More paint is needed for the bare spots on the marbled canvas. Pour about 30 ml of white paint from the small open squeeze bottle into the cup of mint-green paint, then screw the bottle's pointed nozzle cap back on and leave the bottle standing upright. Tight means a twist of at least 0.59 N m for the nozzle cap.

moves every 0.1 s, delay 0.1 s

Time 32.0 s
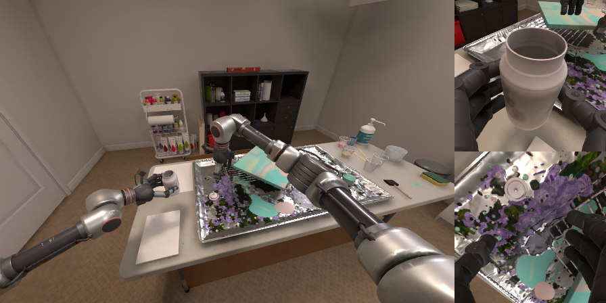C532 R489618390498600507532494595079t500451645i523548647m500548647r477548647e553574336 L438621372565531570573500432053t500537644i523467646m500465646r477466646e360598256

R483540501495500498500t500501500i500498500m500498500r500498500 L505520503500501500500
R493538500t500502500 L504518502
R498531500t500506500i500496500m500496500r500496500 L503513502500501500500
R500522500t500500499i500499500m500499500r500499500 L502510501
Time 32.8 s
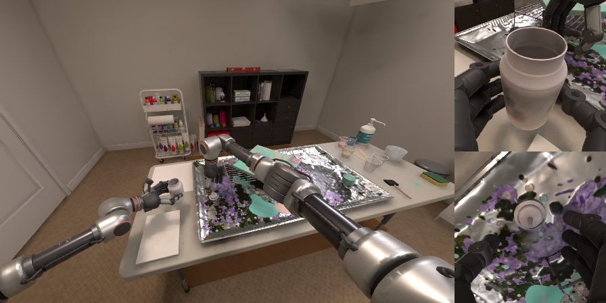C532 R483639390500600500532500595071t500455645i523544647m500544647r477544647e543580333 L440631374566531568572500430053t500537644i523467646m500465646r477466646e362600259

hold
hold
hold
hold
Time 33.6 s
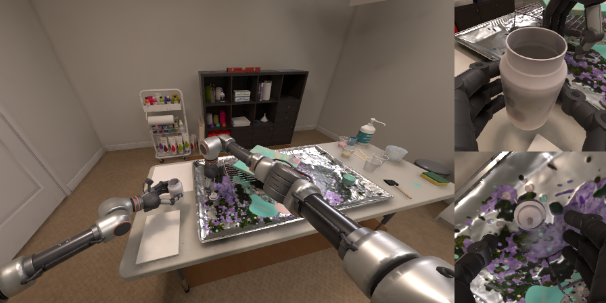C532 R483639390500600500532500595074t500453645i523545647m500545647r477545647e543580333 L440632374566531568572500430053t500537644i523467646m500465646r477466646e362600259

R500516501t500504500i500498500m500498500r500498500
R500523501t500502500
R499527501500499500500t500504500
R499528500t500509500i500495500m500495500r500495500
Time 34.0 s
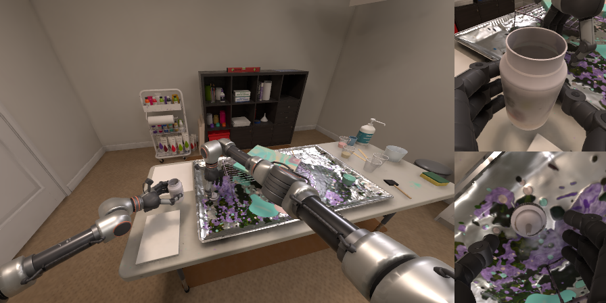C532 R483647390500600500532500595070t500455645i523544647m500544647r477544647e541583331 L440632374566531568572500430053t500537644i523467646m500465646r477466646e362600259

R500523500500500500500t500501500i500499500m500499500r500499500
R500515500t500506500i500496500m500496500r500496500
R500508500t500498500i500499500m500499500r500499500
R500505500
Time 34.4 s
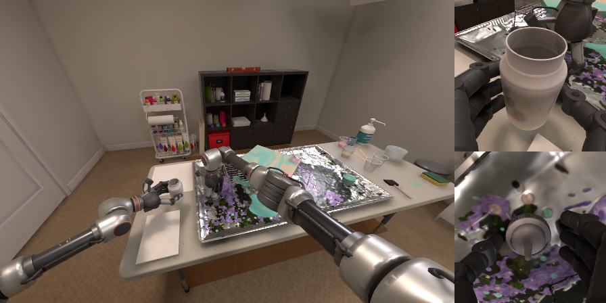C532 R482656390500600500531500595063t500460645i523541647m500541647r477541647e538585330 L440632374566531568572500430053t500537644i523467646m500465646r477466646e362600259

hold
hold
hold
hold
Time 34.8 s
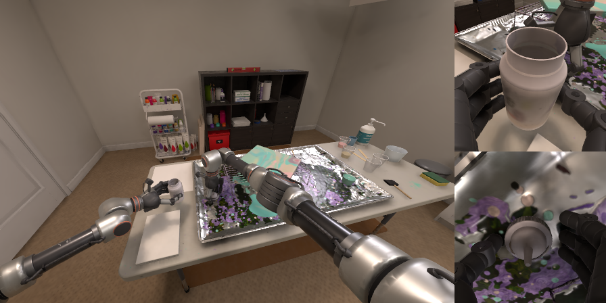C532 R482656390500600500531500595064t500458645i523540647m500540647r477540647e538585330 L440632374566531568572500430053t500537644i523467646m500465646r477466646e362600259

Ri500501500m500501500
Rr500501500
hold
Rt500505500i500495500m500495500r500495500
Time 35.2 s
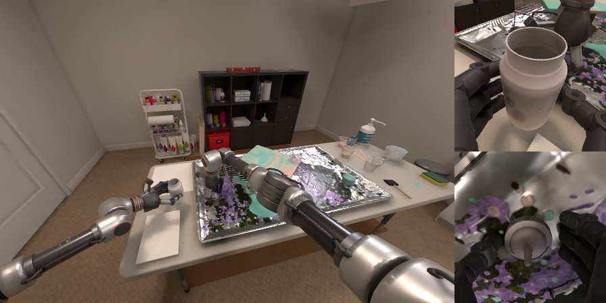C532 R482656390500600500531500595065t500458645i523540647m500540647r477540647e538585330 L440632374566531568572500430053t500537644i523467646m500465646r477466646e362600259

hold
hold
Rt500505500i500495500m500495500r500495500
Rt500505500i500495500m500495500r500495500
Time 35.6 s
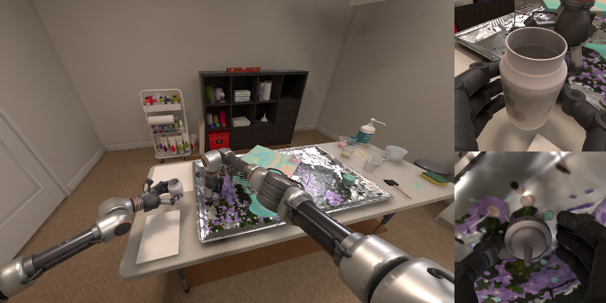C532 R482656391500600500531500595057t500462645i523536647m500536647r477536647e538585330 L440632374566531568572500430053t500537644i523467646m500465646r477466646e362600259

Rt500505500i500495500m500495500r500495500
Rt500505500i500495500m500495500r500495500
Rt500500499i500495500m500499500r500495500
Rt500499500i500495500m500500499r500495500
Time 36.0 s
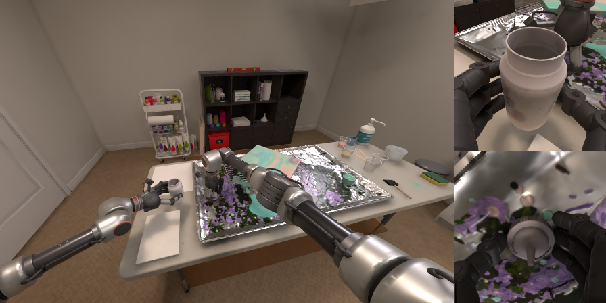C532 R482656391500600500531500595050t500466645i523531647m500534647r477531647e538585330 L440632374566531568572500430053t500537644i523467646m500465646r477466646e362600259

Ri500495500r500495500
Ri500495500r500495500
Ri500495500r500495500
Ri500495500m500500501r500495500
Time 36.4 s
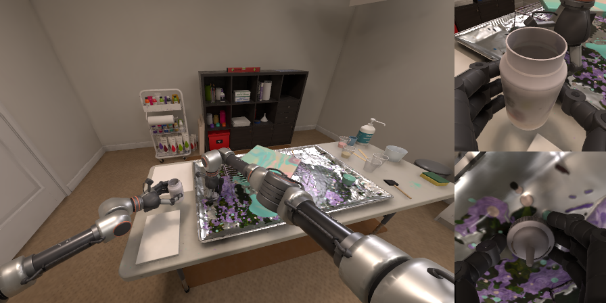C532 R482656391500600500531500595052t500464645i523526647m500534646r477526647e538585330 L440632374566531568572500430053t500537644i523467646m500465646r477466646e362600259

Ri500495500r500499500
Ri500495500
Ri500495500r500501500
Rt500506499i500498499m500498499r500497499
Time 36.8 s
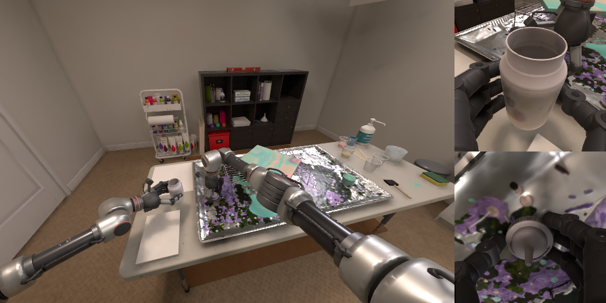C532 R482656390500600500531500595053t500464645i523522647m500534647r477525647e538585330 L440632374566531568572500430053t500537644i523467646m500465646r477466646e362600259

Rt500514497i500495498m500493499r500492498
Rt500522494i500491497m500489498r500488497
Rt500522494i500489497r500488497
R500498500t500522494i500488497m500489498r500487497
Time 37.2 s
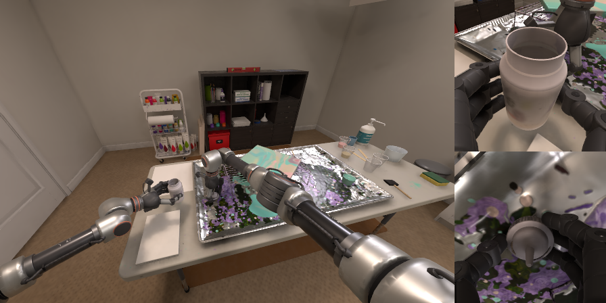C532 R482656390500600500531500595048t500467645i523521646m500532646r477524646e538585330 L440632374566531568572500430053t500537644i523467646m500465646r477466646e362600259

R500493500i500488496m500488498
R500483500
R500472500
R500461500e509489505
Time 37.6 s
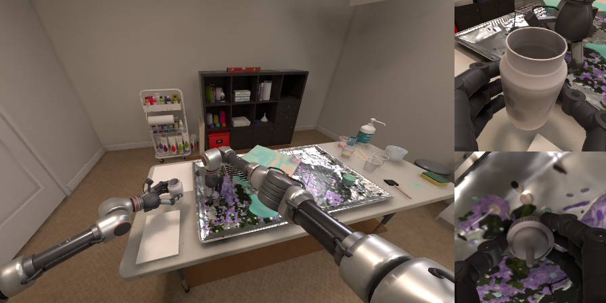C532 R482651390500600500531500595047t500467644i523520646m500532646r477524647e541583331 L440632374566531568572500430053t500537644i523467646m500465646r477466646e362600259

R500452500e508485506
R500447500 L502500500
R500445500 L506500501
R500446499 L512499504
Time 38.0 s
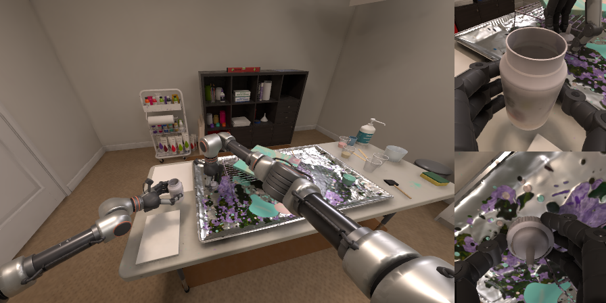C532 R482630390500600500531500595047t500467644i523520646m500532646r477524647e544575334 L441632374566531568572500430053t500537644i523467646m500465646r477466646e363601259

R500446498 L520499507
R498452494 L529499509
R496463488 L537500511
R496476486 L541500513
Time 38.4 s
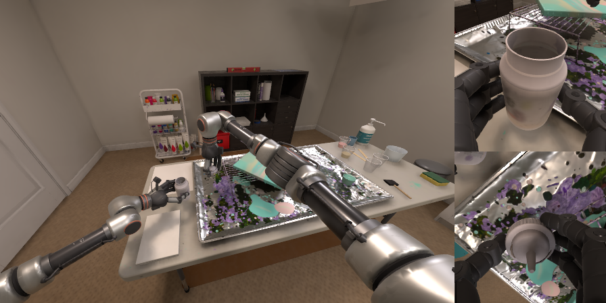C532 R482608388500600500531500595047t500467644i523520646m500532646r477523647e545565336 L451631377567531568571500430053t500537644i523467646m500465646r477466646e372610264

R497488488 L542499513e533520518
R497495491 L538500511e530515517
L532499510e527513513
L523500507e521510509
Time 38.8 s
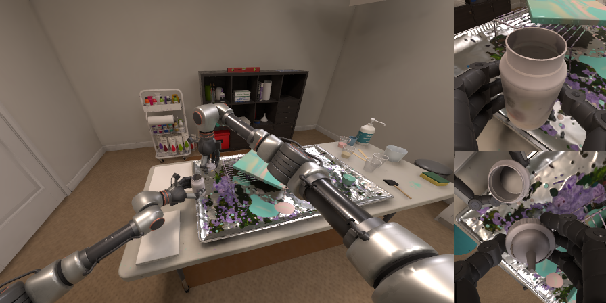C532 R480603384500600500531500595047t500467644i523520646m500532646r477523647e546564336 L468632382566531568571500430053t500537644i523467646m500465646r477466646e385617271

L515500504e513506506
L508500502e507503503
Le503501501
hold
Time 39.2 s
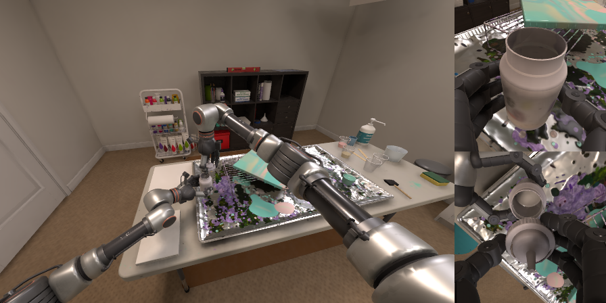C532 R480603384500600500531500595047t500467644i523520646m500532646r477523647e546564336 L474631384566531568572500430053t500537644i523467646m500465646r477466646e389619273

hold
hold
hold
hold
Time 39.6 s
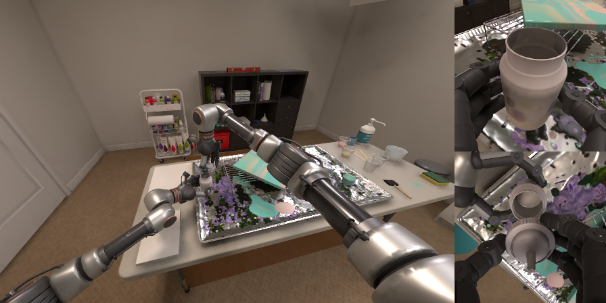C532 R480603384500600500531500595047t500467644i523520646m500532646r477523647e546564336 L474631384566531568572500430053t500537644i523467646m500465646r477466646e389619273

hold
hold
R499502500i500490497
R497505501
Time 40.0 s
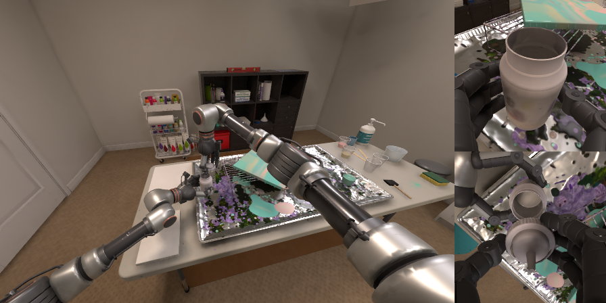C532 R480603384500600500531500595047t500467644i523520646m500532646r477523647e545565336 L474631384566531568572500430053t500537644i523467646m500465646r477466646e389619273

R493509501
R490512502
R488515502
R489518502
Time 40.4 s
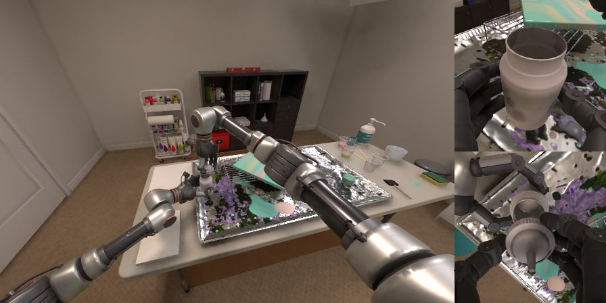C532 R477608385500600500531500595047t500467644i523520646m500532646r477523647e541566335 L474631384566531568572500430053t500537644i523467646m500465646r477466646e389619273

R493517502
R498513501
R499509500
R500507500
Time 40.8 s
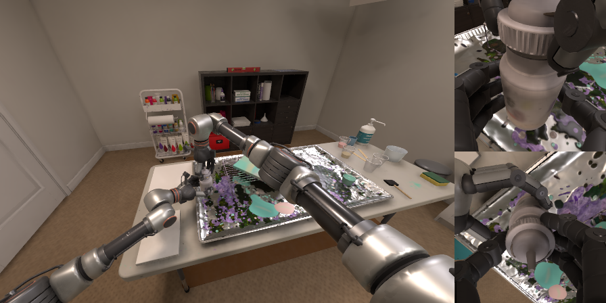C532 R475614385500600500531500595047t500467644i523520646m500532646r477523647e539568334 L474632384566531568572500430053t500537644i523467646m500465646r477466646e389619273

R500505500
R500504500
R499503499
hold
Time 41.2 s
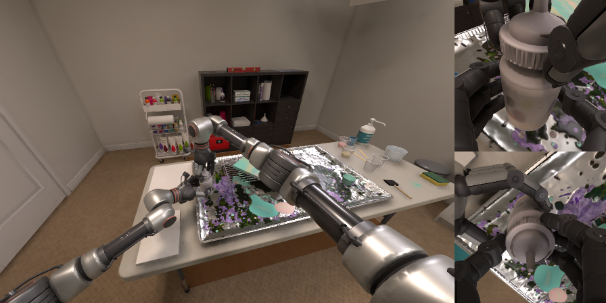C532 R475616385500600500531500595047t500467644i523520646m500532646r477523647e539569334 L474632384566531568572500430053t500537644i523467646m500465646r477466646e389619273

hold
L501498501
hold
hold
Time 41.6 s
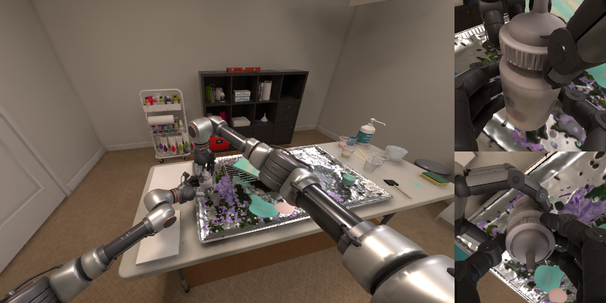C532 R475616385500600500531499595047t500467644i523520646m500532646r477523647e539569334 L474632384566531568572500430053t500537644i523467646m500465646r477466646e389619273

R500502499
R500502499500505500500t500523494i500489497m500487497r500487496
R500502500499524500500t500525493m500486497r500486496e498505498
R500502500499543501500i500488497
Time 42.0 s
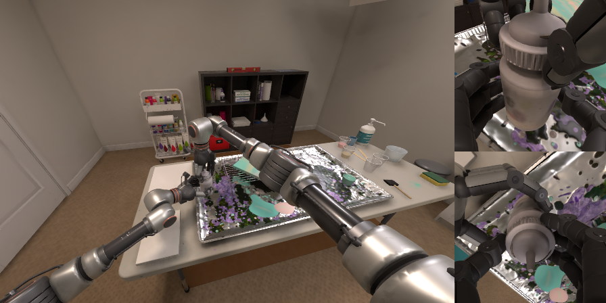C532 R475616385501600501539499592047t500467644i523520646m500531646r477523646e539570334 L474632384566531568572500430053t500537644i523467646m500465646r477466646e389619273

R500502500500552501500
R500502500500553500500
R500502499499553500500
R500502499499553501500
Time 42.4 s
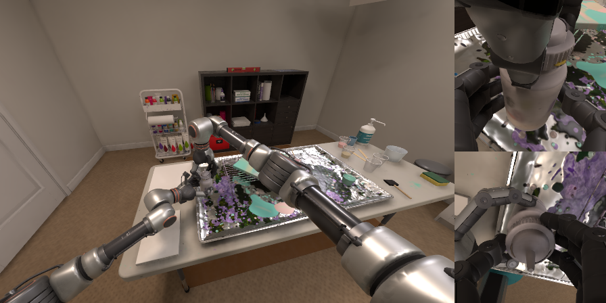C532 R475616385501600501591499541046t500467645i523519646m500531646r477523646e539571334 L474632384566531568572500430053t500536644i523467646m500465646r477466646e389619273

R500503500500553501500
R501503500500553500500e499508498
R500502499500553500500 L501498500500500499500
R500502499500553501500
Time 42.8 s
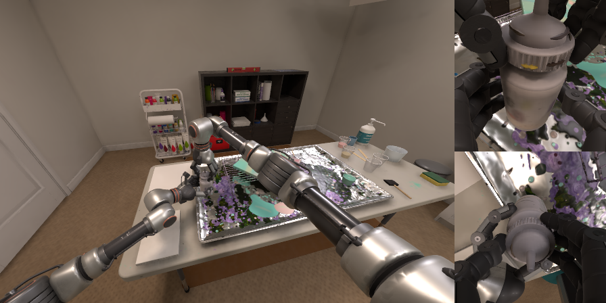C532 R475616385501600500593500463046t500467645i523519646m500531646r477523646e538572333 L474632384566531568572500430053t500536644i523467646m500465646r477466646e389619273

R500502499500553501500
R501503499500554500500
R500503499500554500500 L500499500
R500503500500553501500
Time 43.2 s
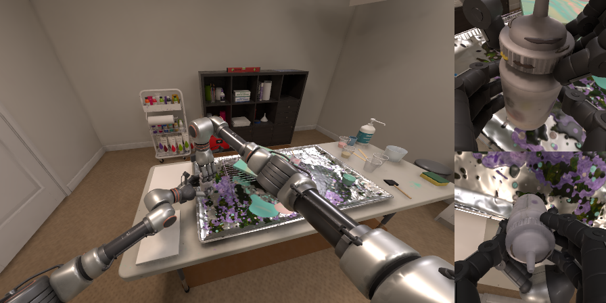C532 R475617385501600500539500408046t500467645i523519646m500531646r477523646e538574333 L474632384567531568571500430053t500536644i523467646m500465646r477466646e389619273

R500502500500553501500
R500502499500553500500
R500503499500553500500e502499501
R500503499500553500500
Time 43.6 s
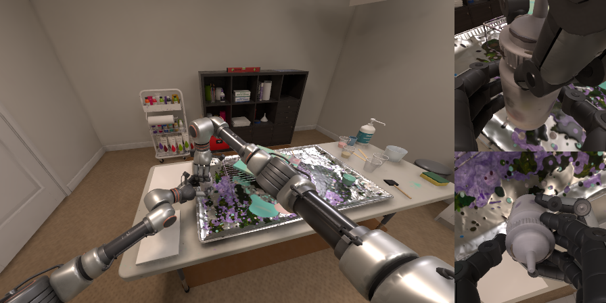C532 R475617385500600500462500408046t500467645i523519646m500531646r477523647e538574333 L474632384567531568571500430053t500536644i523467646m500465646r477466646e389619273

R500502499500553500500
R500503500500553500500
R500503500500554500500e500499501
R500503500500549500500t500518496i500492498m500490498r500490497
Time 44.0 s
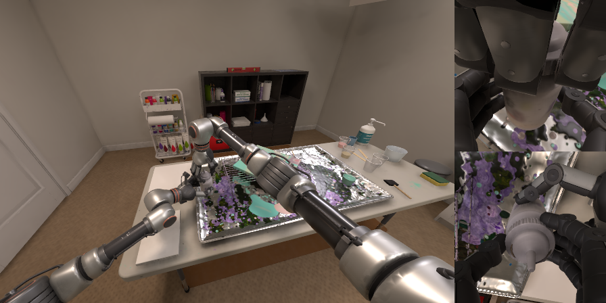C532 R475617385500600500407500462046t500467645i523519646m500531646r477523646e538574333 L474632384567531568571500430053t500536644i523467646m500465646r477466646e389619273

R500502500500529500500t500505499i500498499m500497499r500497499
Rt500499500i500501500m500501500r500501500
Rt500499500m500502500r500501500
R501502500500501500500t500499500i500502500m500502500r500502500
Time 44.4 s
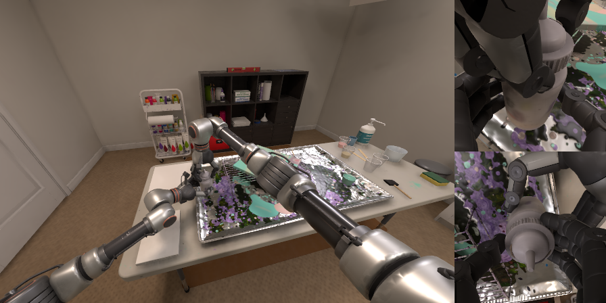C532 R475617385500600500400500497049t500465645i523520646m500532646r477524646e538574333 L474632384567531568571500430053t500536644i523467646m500465646r477466646e389619273

Rt500498500i500503500m500503500r500503500
R501502500t500494500i500510500m500506500r500509500
Rt500490500i500518500m500508500r500517500
Rt500492500i500517500m500505500r500514500
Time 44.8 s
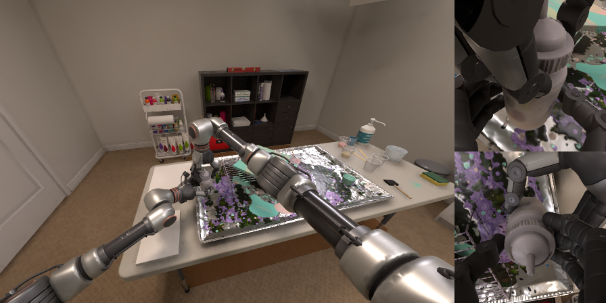C532 R475617385500600500400500497057t500462645i523525646m500536646r477529646e539575333 L474631384567530568572500430053t500536644i523467646m500465646r477466646e389619273

Rt500497500i500511500m500501500r500508500
R500500500500496500500t500501500i500504500r500501500
R500500500500479500500t500503500
R501500500500463500500
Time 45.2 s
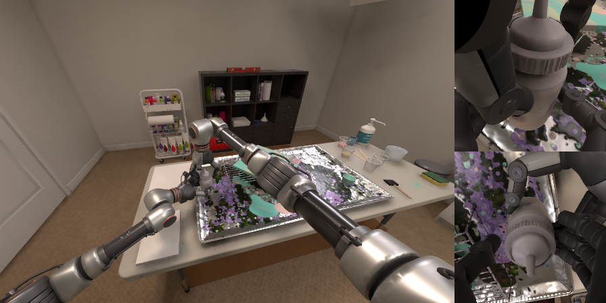C532 R475617385500600500400500491064t500457645i523539646m500539646r477539647e539574333 L474631384567531568572500430053t500536644i523467646m500465646r477466646e389619273

R501500500500457500500
R500499501500456500500
R499499501500456500500
R499500500500456500500
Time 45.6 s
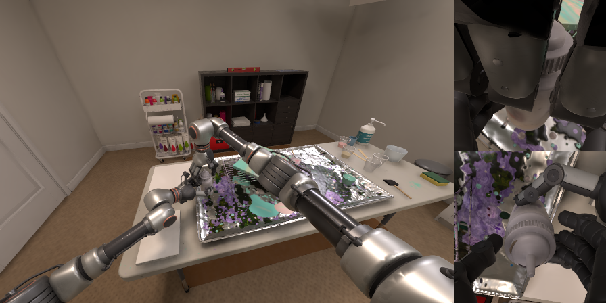C532 R475617385500600500426500433062t500459645i523539646m500539646r477539647e539573333 L474631384567531568572500430053t500536644i523467646m500465646r477466646e389619273

R500500500500456500500
R500500500500456500500
R500500500500456500500
R500500500500456500500e499501500
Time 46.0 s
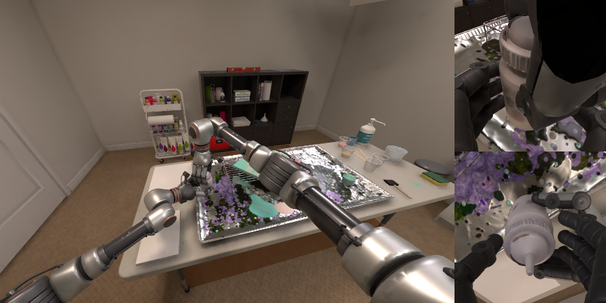C532 R475617385500600500484500401062t500459645i523539646m500539646r477539647e540571334 L474631384567531568572500430053t500536644i523467646m500465646r477466646e389619273

R500500500500455500500
R499500499500460500500t500503500i500497500m500497500r500497500
R500499500500476500500t500505500i500495500m500495500r500495500
R500500500r500495500
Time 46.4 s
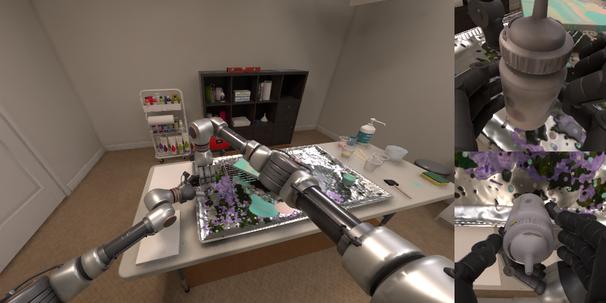C532 R475617385500600500543500410060t500460645i523538646m500538646r477538647e540571334 L474631384567531568572500430053t500536644i523467646m500465646r477466646e389619273

Rt500505500i500495500m500495500r500495500
Rt500505500i500495500m500495500r500495500
Rt500501500i500495500r500495500
Rt500499500i500495500m500496500r500495500
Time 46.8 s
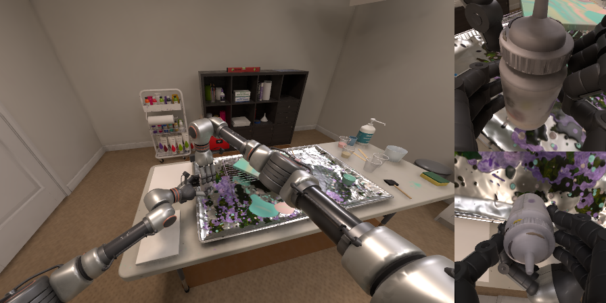C532 R475617385500600500546500411051t500464645i523532647m500533646r477532647e540571334 L474631384567531568572500430053t500536644i523467646m500465646r477466646e389619273

Rt500499500i500495500m500501500r500495500
Ri500495500r500495500
Ri500495500r500495500
Ri500495500r500495500
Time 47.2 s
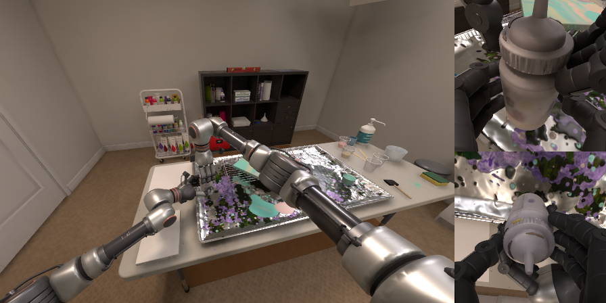C532 R475617385500600500546500411053t500463645i523526647m500533646r477527647e540571334 L474631384567531568572500430053t500536644i523467646m500465646r477466646e389619273

Ri500495500r500495500
Ri500495500r500495500
Ri500500499r500495500
Rt500501500i500499500r500499500
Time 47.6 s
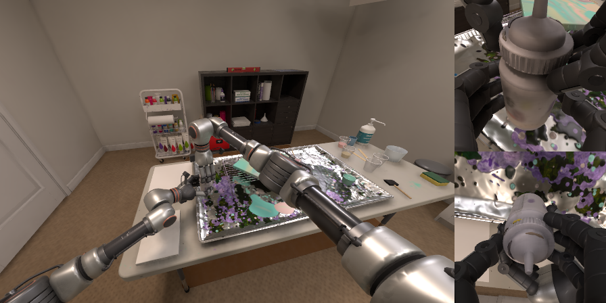C532 R475617385500600500546500411053t500463645i523523647m500534646r477522647e540571334 L474631384567531568572500430053t500536644i523467646m500465646r477466646e389619273

Rt500512498i500495498m500495499r500495498
Rt500522495i500489497m500490498r500491497
Rt500527492i500486496m500486498r500487496
R500500500500504500500i500486496m500488498r500487495
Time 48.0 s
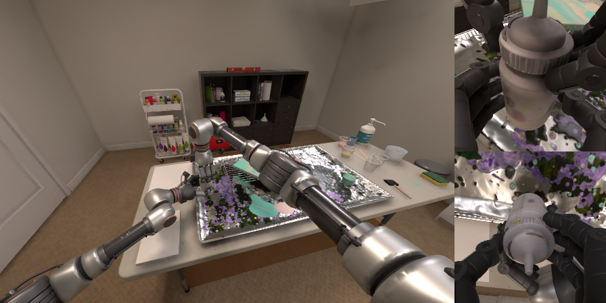C532 R475617385500600500546500411048t500466645i523522646m500532646r477521647e540571334 L474631384567531568572500430053t500536644i523467646m500465646r477466646e389619273

R500500500500522500500t500526492i500485496m500486498r500485495
R500500500500539500500
R500500500500546500500
R500500500500547499500m500487497
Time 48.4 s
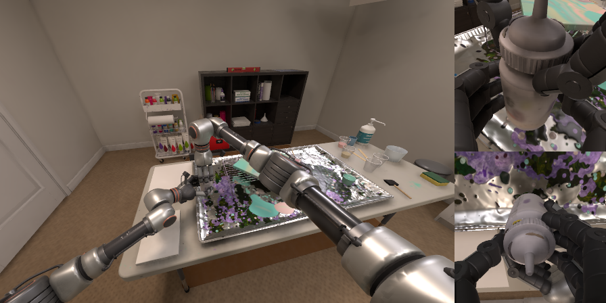C532 R475617385500600500508500400047t500466644i523521646m500531646r477521646e540571334 L474631384567531568571500430053t500536644i523467646m500465646r477466646e389618273

R500500500500548500500
R500500500500548500500
R500500500500547500500
R500500500500547500500
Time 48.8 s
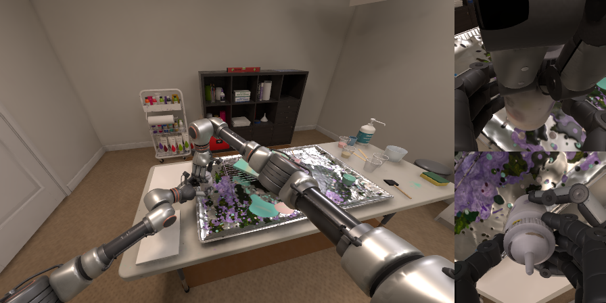C532 R475618385500600500440500420047t500466644i523521647m500531646r477521646e539572333 L474631384567531568571500430053t500536644i523467646m500465646r477466646e389618273

R500500500500548500500e498506498
R500500500500543500500
R500500500500526500500
hold
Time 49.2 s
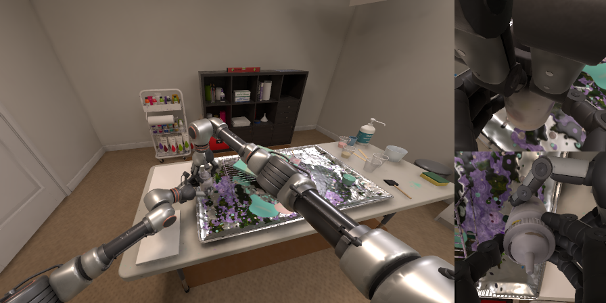C532 R474618385500600500404500472047t500466644i523521647m500531646r477521646e538574333 L474631384567531568571500430053t500536644i523467646m500465647r477466647e389618273

Lt500475495i500515497m500517497r500516497
hold
hold
R501500500500514500500
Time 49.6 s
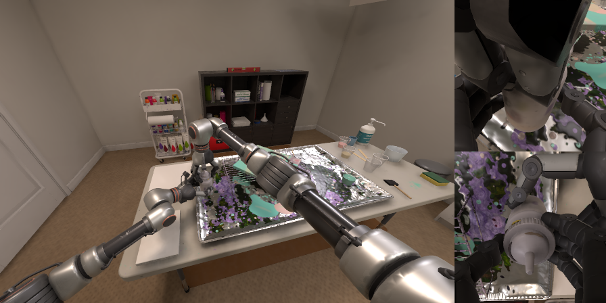C532 R475618385500600500403500474047t500466644i523521647m500531646r477521646e538574333 L474631384567531567571500429053t500536644i523467647m500465647r477466647e388617273

R501500500500524500500
R501500501500518500500
hold
hold
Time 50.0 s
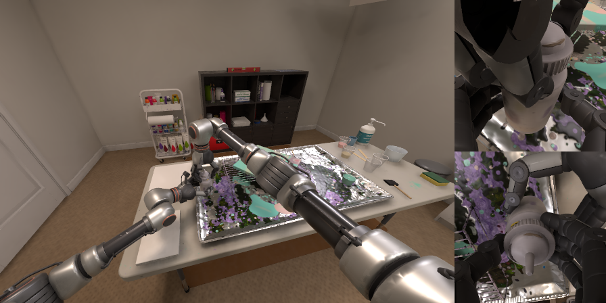C532 R475618385500600499400500495047t500467644i523520646m500531646r477522647e538574333 L474631384568531567570500429052t500535645i523467647m500465647r477465647e388617274

hold
R501500501501508499500
R501500501501512499500
R501500502501509500500i500488496r500483494
